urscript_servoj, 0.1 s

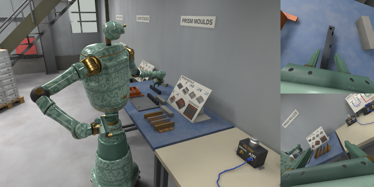R joints -54 65 19 107 -19 58 -121, 313 -350 240, 60 80 -7, 72 -58 -39, 110. L joints -13 40 38 71 44 -112 -42, 110 730 63, -43 35 -83, 62 78 0, 48. Torso joints 474. Base. Camera 822 -1110 807, -41 83 -39, 90 44 0
servoj([-0.9425, 1.1384, 0.3385, 1.8748, -0.3298, 1.0054, -2.1188]) # right
rq_move(0) # right
servoj([-0.2262, 0.6967, 0.6650, 1.2422, 0.7747, -1.9615, -0.7351]) # left
rq_move(145) # left
set_torso([0.474])
set_base([0.000, 0.000, 0.0000])

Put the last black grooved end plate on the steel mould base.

servoj([-0.9416, 1.1388, 0.3376, 1.8744, -0.3295, 1.0051, -2.1187]) # right
servoj([-0.2158, 0.7140, 0.6039, 1.1257, 0.7301, -1.8136, -0.7762]) # left
rq_move(172) # left
set_base([0.000, 0.000, -0.0001])
